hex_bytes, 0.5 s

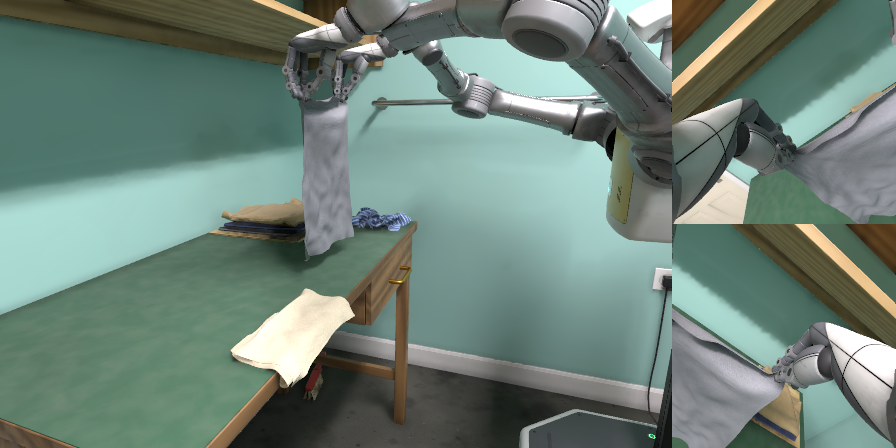R 16 -37 1150, -31 94 12, -89 -34 32, 0, tips 18 50 135, 27 59 137, 7 55 136, -12 51 131. L -68 -37 939, -31 94 14, 86 34 -38, 0, tips 17 -43 133, 26 -54 136, 6 -48 134, -11 -51 131. Base. Camera 1171, 0 25 97, 100 1 0

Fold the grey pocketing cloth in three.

8858037FC800800800FFF80080080080080080080080080080080080077D8097FD800800800FFF800800800800800800800800800800800800800800800
